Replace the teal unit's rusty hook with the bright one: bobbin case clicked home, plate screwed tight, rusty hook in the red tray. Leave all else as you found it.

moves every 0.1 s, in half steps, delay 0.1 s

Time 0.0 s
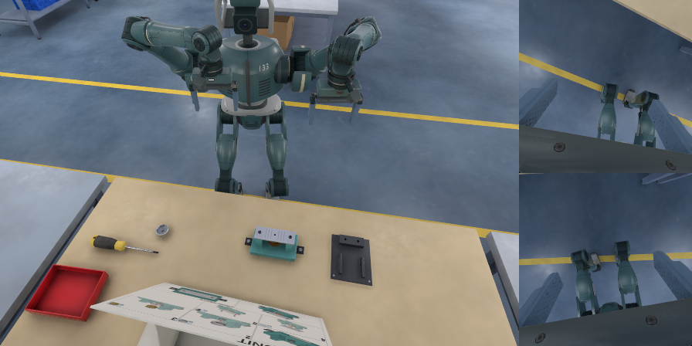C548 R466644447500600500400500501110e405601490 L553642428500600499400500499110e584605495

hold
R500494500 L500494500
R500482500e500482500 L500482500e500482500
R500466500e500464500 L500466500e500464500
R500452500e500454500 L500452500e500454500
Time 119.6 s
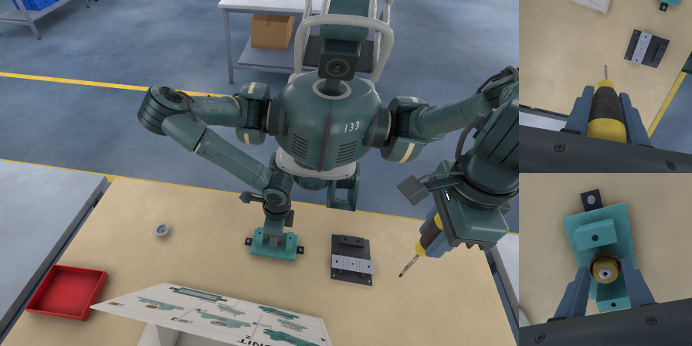C548 R510690360500600500518500598029e448597383 L567609310500600500513500599029e613577365

hold
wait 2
R500494500
R500488500
R500482500
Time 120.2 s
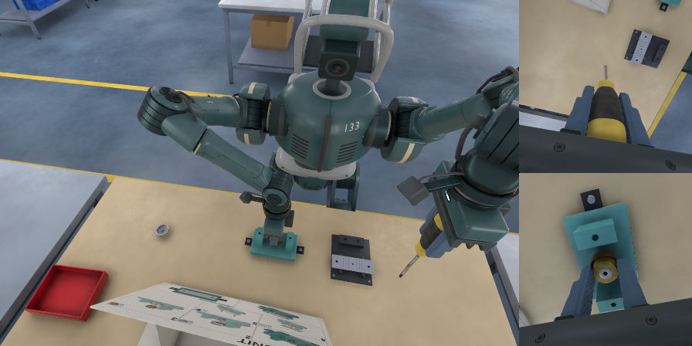C548 R510690360500600500519500598028e448597383 L567609310500600500513500599029e613577365

R500474500
R499472502
R500474500
R500474500
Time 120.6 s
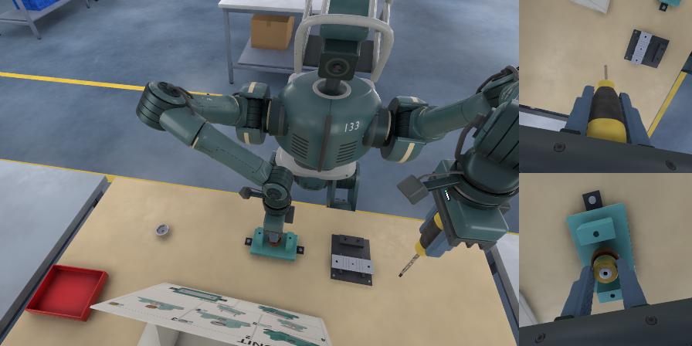C548 R510684360500600500519500598028e447595385 L567609310500600500513500599029e613577365

R502478501
R500488500
R500496500
hold
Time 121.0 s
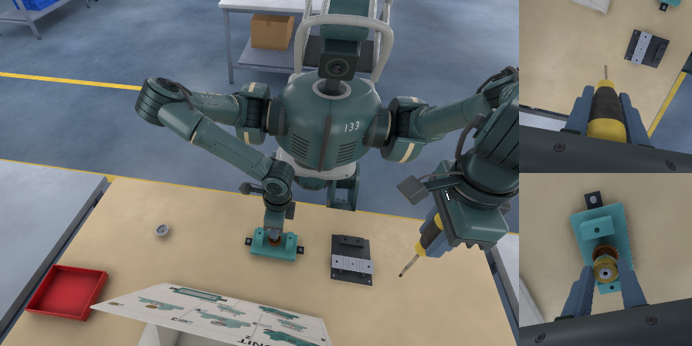C548 R510681360500600500519500598028e447594386 L567609310500600500513500599029e613577365

hold
R508498499e511492498
R520498497
R545498493
R567500489
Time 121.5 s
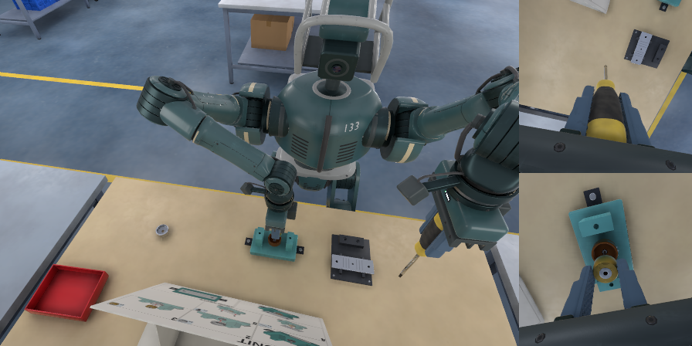C548 R513681359500600500519500598028e451593384 L567609310500600500513500599029e613577365

R584504487
R592506486
R587514486e582502458
R573528489
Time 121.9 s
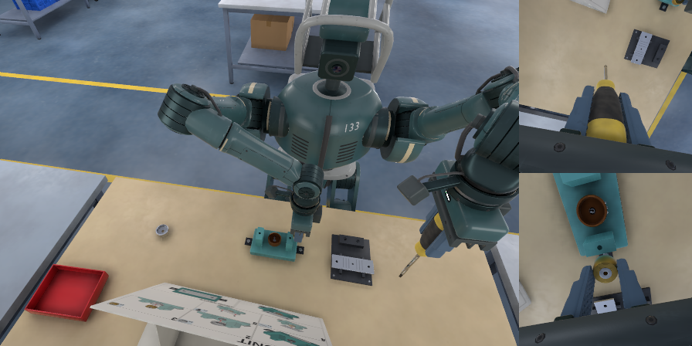C548 R531682357500600501519500598028e468593374 L567609310500600500513500599029e613577365

R553546492
R531558495
R514552498
R504536498
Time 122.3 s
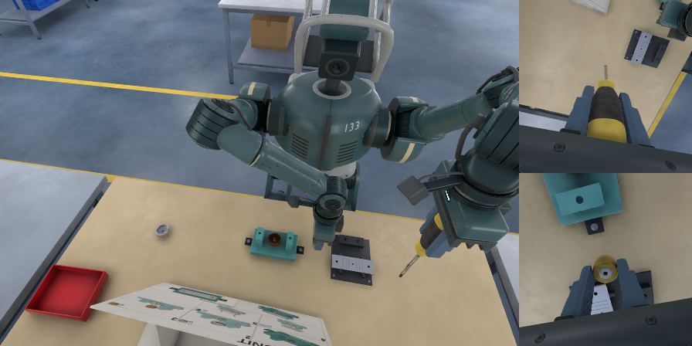C548 R541692355500600501519500598028e478598368 L567609310500600500513500599029e613577365

R500518500
hold
hold
hold
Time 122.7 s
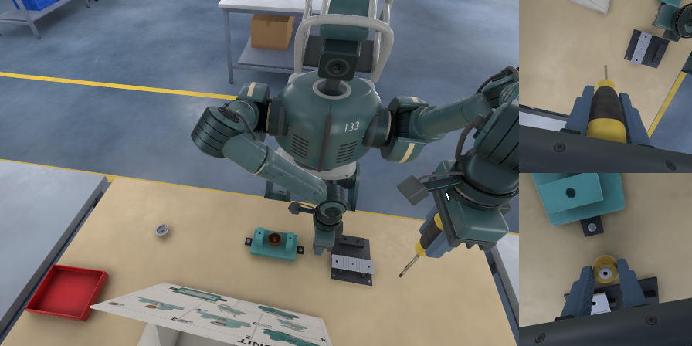C548 R541695355500600500519500598028e479599367 L567609310500600500513500599029e613577365

R498506499
R498514499
R500518500
R500516500
R500510500
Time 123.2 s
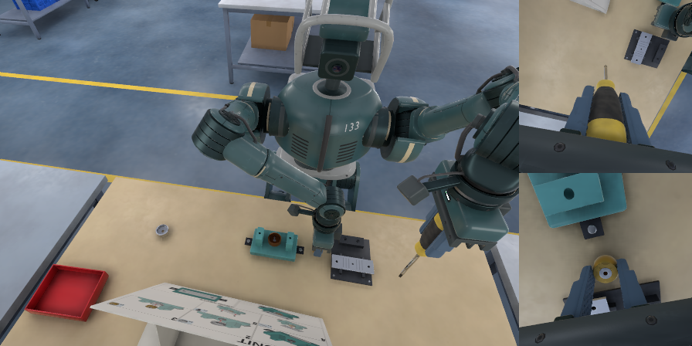C548 R541698355500600500519500598028e479601366 L567609310500600500513500599029e613577365

R500504500500500500516
hold
hold
hold
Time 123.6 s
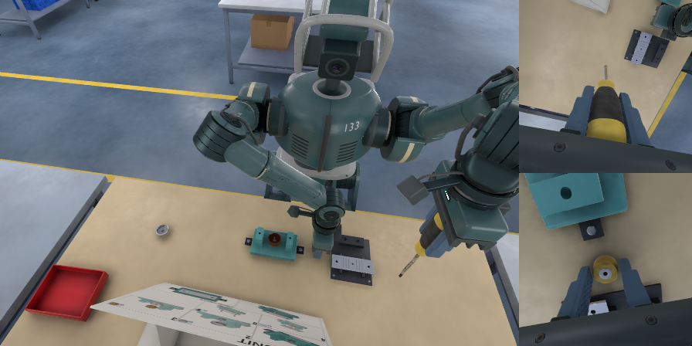C548 R541699355500600500519500598042e479601366 L567609310500600500513500599029e613577365

R500498500
R500486500
R500472500
R502458501
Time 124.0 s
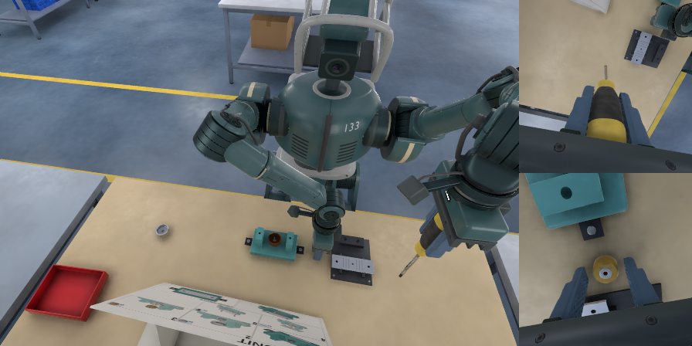C548 R541697355500600500519500598044e479600367 L567609310500600500513500599029e613577365

R499450502e489472519
R490448503
R478450504500500500510
R450460508
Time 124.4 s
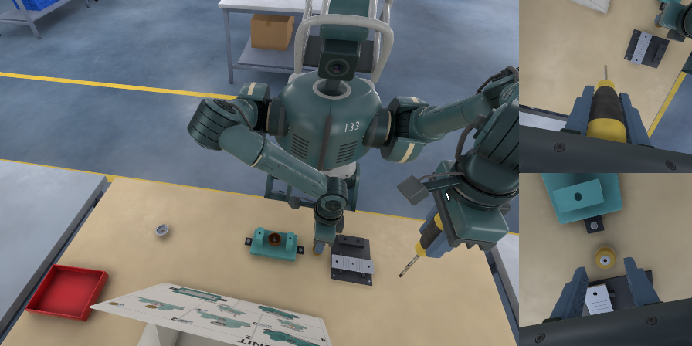C548 R539687355500600500519500598044e474594371 L567609310500600500513500599029e613577365

R423470513
R406480513
R405486515e415496552
R415494515e426500550
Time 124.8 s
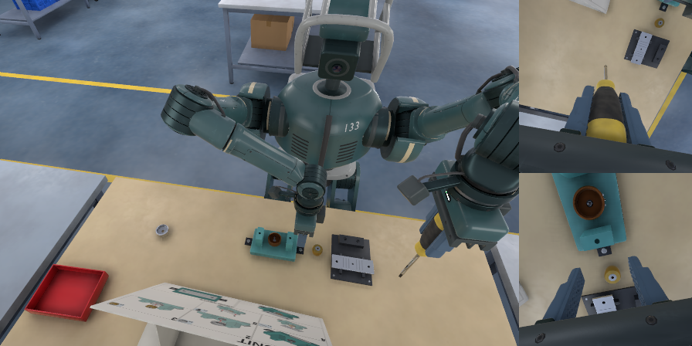C548 R523681358501600500519500598054e456592381 L567609310500600500513500599029e613577365

R430502511e441506541
R455518507
R480534503
R494546501
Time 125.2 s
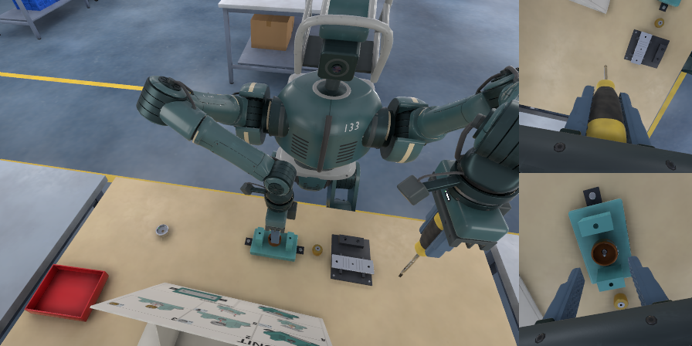C548 R510683360500600500519500598054e447595386 L567609310500600500513500599029e613577365

R498546499
R500540500
R500530500
R500518500
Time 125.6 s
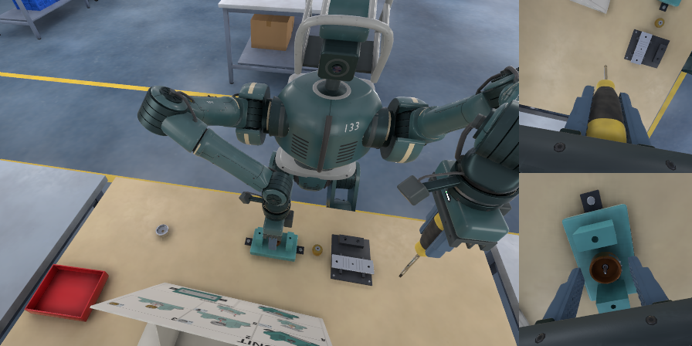C548 R510692360500600500519500598054e449598382 L567609310500600500513500599029e613577365

hold
hold
R500498500500500500460
R500498500500500500460
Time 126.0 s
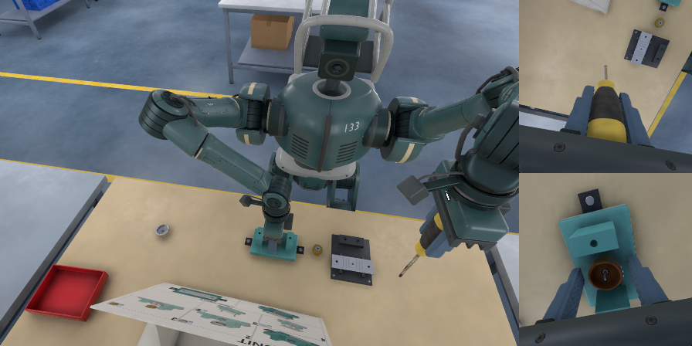C548 R510694360500600500519500598053e449599381 L567609310500600500513500599029e613577365

R500500500500500500460
R500500500500500500460
R500500500500500500490
R500500500500500500490
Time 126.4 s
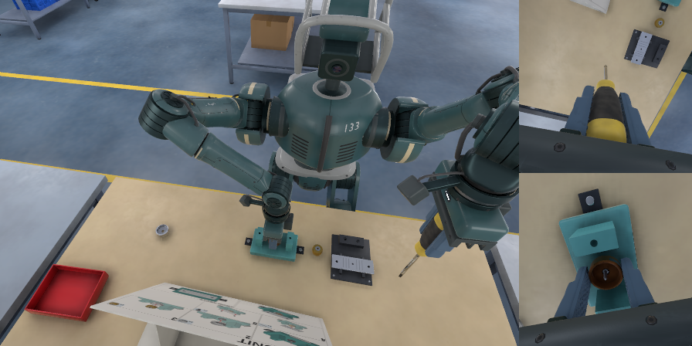C548 R510693360500600500519500598037e449599381 L567609310500600500513500599029e613577365

R500500500500500500490
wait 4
R500488500
R500474500
R500462500
R500456500e495478521
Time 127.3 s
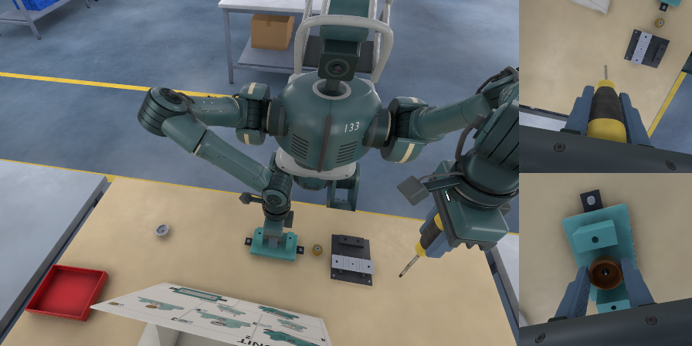C548 R510690360500600500519500598037e448598382 L567609310500600500513500599029e613577365

R496448499500502500500
R487448498499508502500
R458458489496522502500
R427474481494534501500
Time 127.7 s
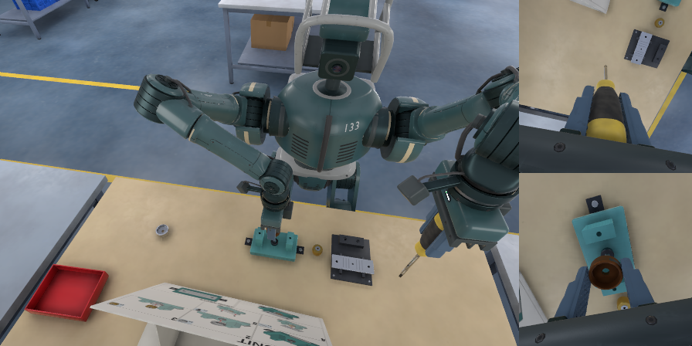C548 R506678359499600499526501597037e444593390 L567609310500600500513500599029e613577365

R405488478493544502500
R396496476494548505500e431546551
R390500474494552505500e429564550
R390502474492552504500e436566550
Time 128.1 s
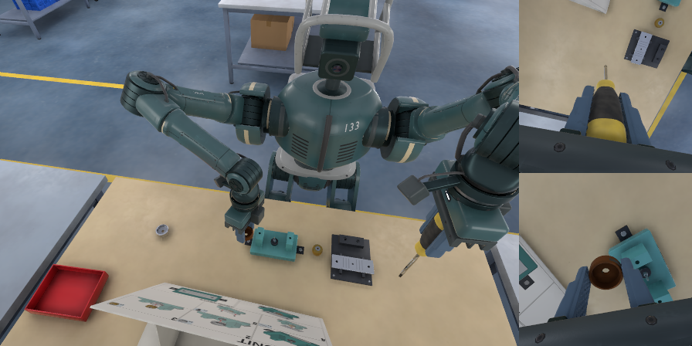C548 R487677354497600495553506585037e433598399 L567609310499600500513500599029e613577365

R390500474492552504500e447562548
R390500474492552504500e459554547
R390500472490552503500
R390500472489552502500
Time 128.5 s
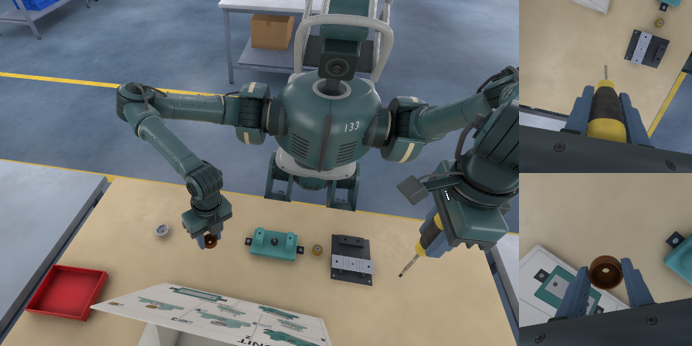C548 R461677348492599492583512554037e420613412 L567609310500600500513500599029e613577365

R391498473487550501500e478542536
R391498473487550501500e482538531
R391500473487550501500e490522525
R391500473487552501500
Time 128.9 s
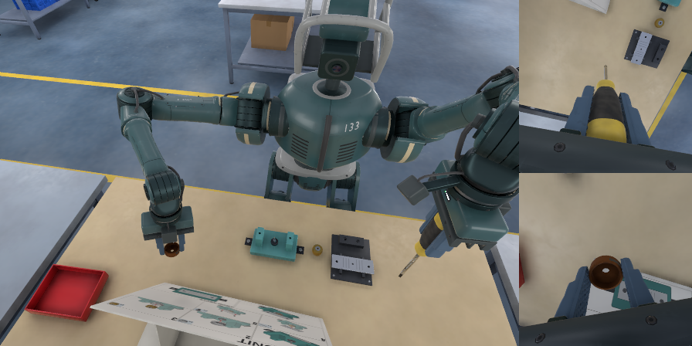C548 R437677342488598487597515518037e416620420 L567609310500600500513500599029e613577365

R393498474487550501500
R390498474487550501500
R391498473486550499500
R391498473485550497500
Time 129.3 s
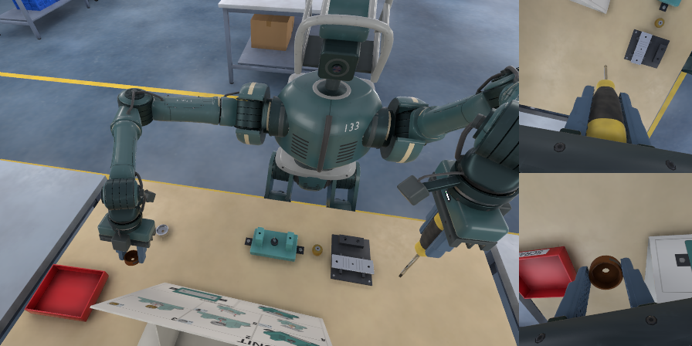C548 R414677337483597483597514480037e416622421 L567609310500600500513500599029e613577365

R391498473484550495500e502500487
R392498471482550497500e505496479
R392498471482548497500e507496470
R395502471482546497500
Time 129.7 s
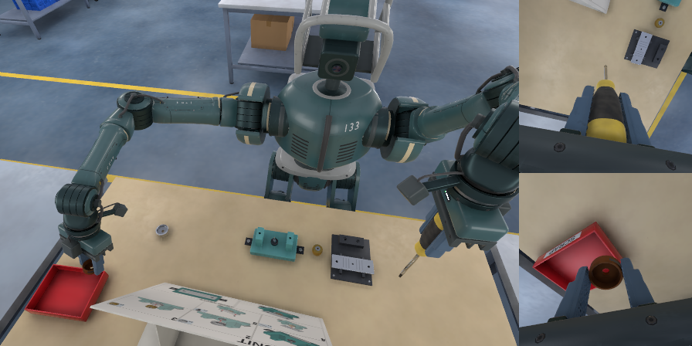C548 R390677331479596479583506445037e417622416 L567609310500600500513500599029e613577365

R413516476486540499500
R434530482490530500500
R463538486493518500500
R486536492
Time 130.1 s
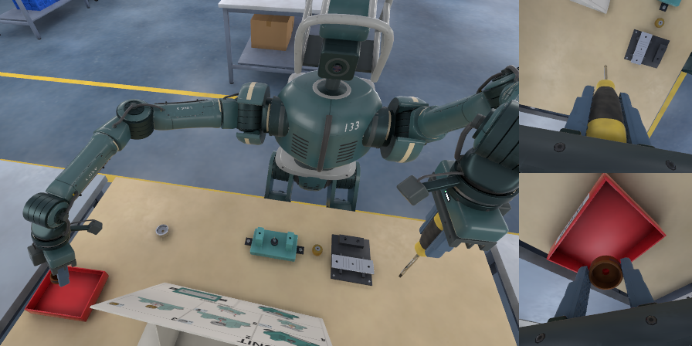C548 R375683327475594477568501427037e418625409 L567609310500600500513500599029e613577365

R498522496
hold
hold
R500500500
R500502500
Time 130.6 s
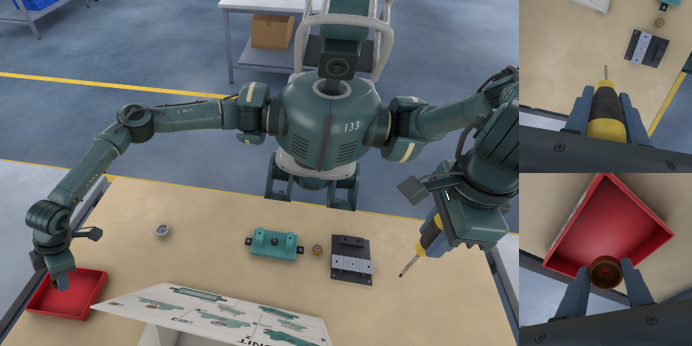C548 R375686327475594477568500427037e418626409 L567609310500600500513500599029e613577365

R500510500
R502520501
R500536500
R500546500
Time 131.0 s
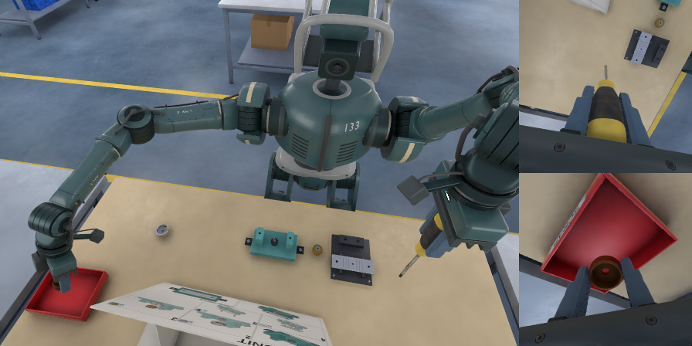C548 R375689327475594477568500427037e418626409 L567609310500600500513500599029e613577365

R501542498
R500530500
R500514500
hold
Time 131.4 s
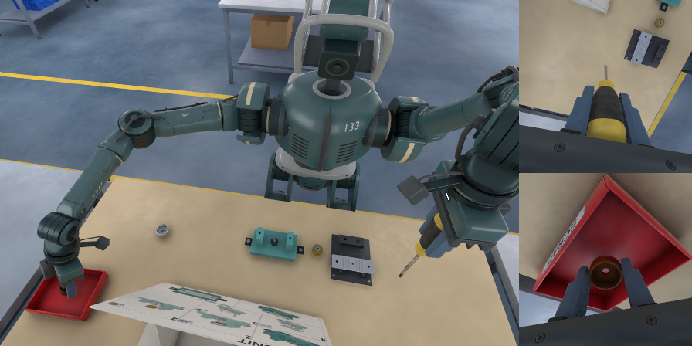C548 R375697327475594477568500427037e418630407 L567609310500600500513500599029e613577365

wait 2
R500504500
R500508500
R500510500
R500510500
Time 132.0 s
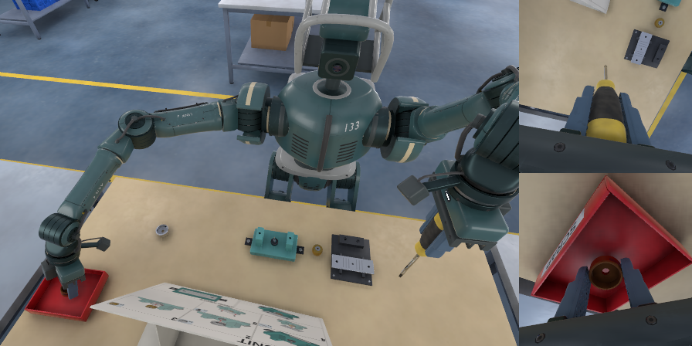C548 R375698327475594477568500427037e418630407 L567609310500600500513500599029e613577365

R500510500
R500510500
R500500500
hold
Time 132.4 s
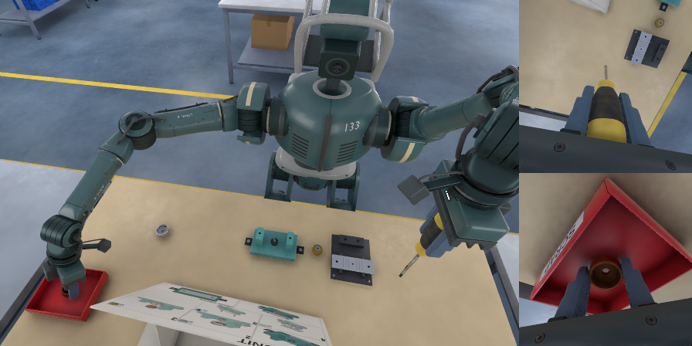C548 R375699327474594477568500427037e418631407 L567609310500600500513500599029e613577365

hold
hold
hold
hold
R500500500500500500515
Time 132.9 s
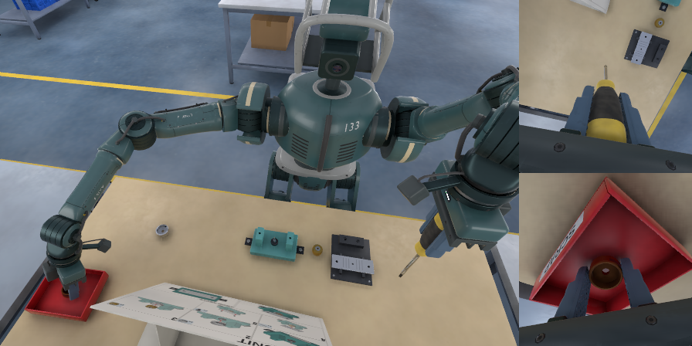C548 R375699327475594477568500427037e418631407 L567609310500600500513500599029e613577365

hold
hold
hold
R500496500
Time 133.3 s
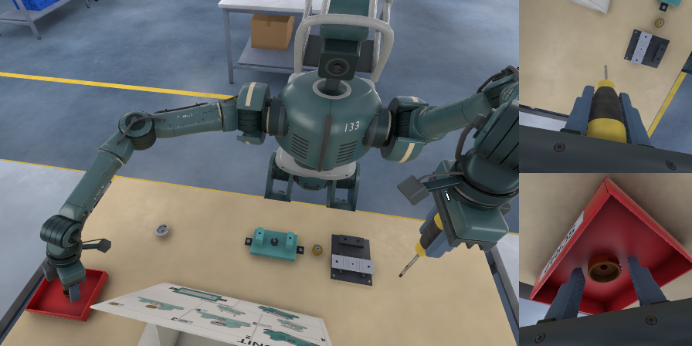C548 R375699327475594477568500427052e418631407 L567609310500600500513500599029e613577365

R500484500
R500470500
R499458502
R500452503500500500514
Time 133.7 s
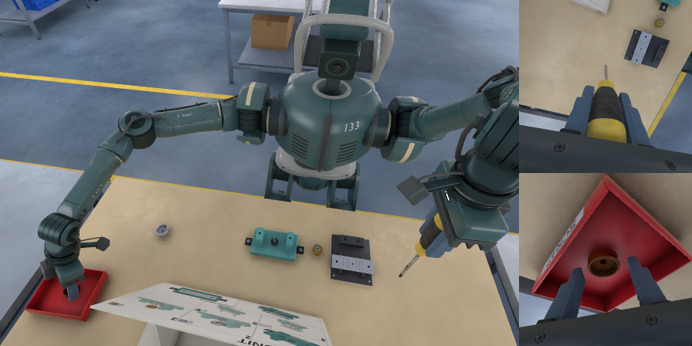C548 R375695327475594477568500427052e418629408 L567609310500600500513500599029e613577365

R505454506501500498500
R518462516502500497500
R541478535505500494500
R562492555509500491500
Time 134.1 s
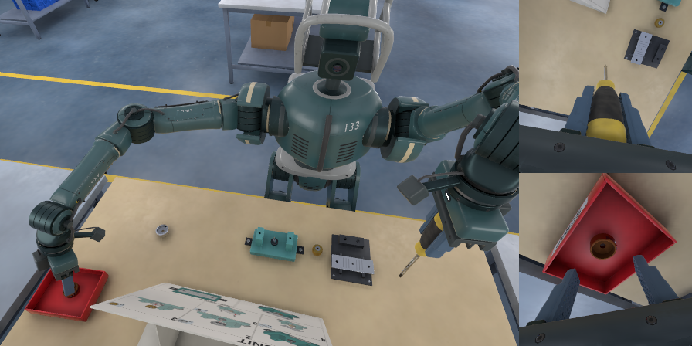C548 R378686329476595478568500427066e417626413 L567609310500600500513500599029e613577365

R575502567511500488500
R581506572512500487500
R586508572512500487500
R585506574512500487500
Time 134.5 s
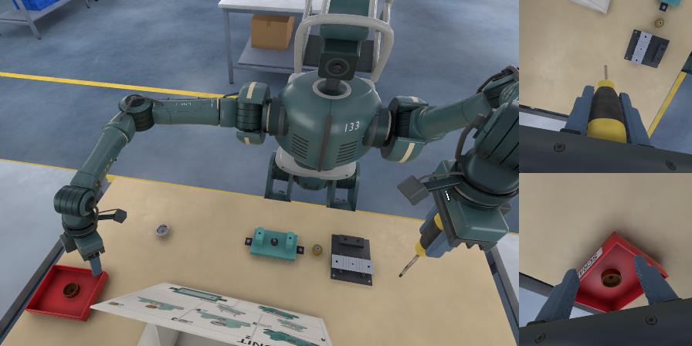C548 R394686344484598485568500427066e414629428 L567609310500600500513500599029e613577365

R585506574512500487500
R586506575512500487500
R585506574512500487500
R581508569512500487500
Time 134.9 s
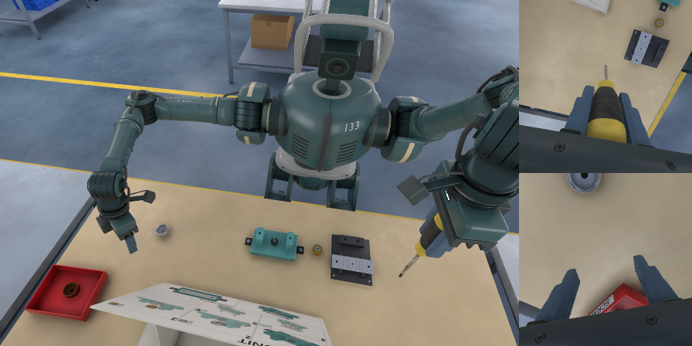C548 R412687359492599493568500426066e413634440 L567609310500600500513500599029e613577365

R568514559511500488500
R553522546509500491500
R530530527505500494500
R513530512
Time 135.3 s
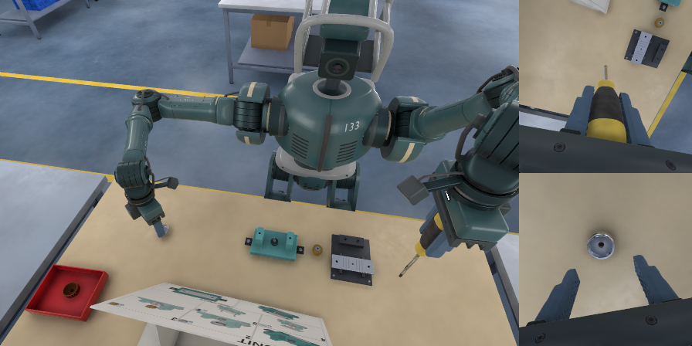C548 R425690371499600499568500426066e414638446 L567609310500600500513500599029e613577365

R505518504
hold
R500500500
hold
